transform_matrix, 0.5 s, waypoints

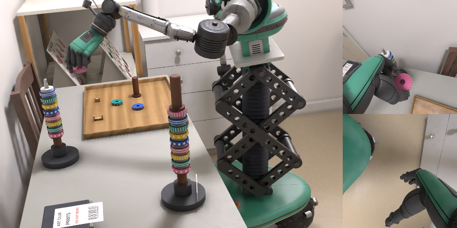R 7 -357 518, -69 16 -70, 60 -42 -68, 96, tips 15 -12 123, 21 106 124, 4 106 125, -13 107 122, -28 104 102. L 611 407 1032, 28 -24 -93, -65 -76 0, 27, tips 15 -17 125, 15 -73 125, 6 -44 68, -10 -42 60, -22 -41 54. Base. Camera 242 1763 1460, 5 -91 -41, -100 -2 -7
right matrix: 0.403 0.597 -0.694 0.007 0.894 -0.418 0.159 -0.357 -0.195 -0.685 -0.702 0.518; gripper: 0.096; thumb: 0.015 -0.012 0.123; index: 0.021 0.106 0.124; middle: 0.004 0.106 0.125; ring: -0.013 0.107 0.122; little: -0.028 0.104 0.102
left matrix: 0.709 -0.647 0.281 0.611 -0.602 -0.763 -0.235 0.407 0.367 -0.002 -0.930 1.032; gripper: 0.027; thumb: 0.015 -0.017 0.125; index: 0.015 -0.073 0.125; middle: 0.006 -0.044 0.068; ring: -0.010 -0.042 0.060; little: -0.022 -0.041 0.054
base: 0.000 0.000 0.000

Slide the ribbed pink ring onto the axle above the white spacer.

left matrix: 0.867 -0.364 0.340 0.632 -0.340 -0.931 -0.132 0.513 0.365 -0.001 -0.931 1.071; gripper: 0.012; thumb: 0.016 -0.022 0.124; index: 0.015 -0.068 0.125; middle: 0.006 -0.044 0.067; little: -0.021 -0.040 0.054
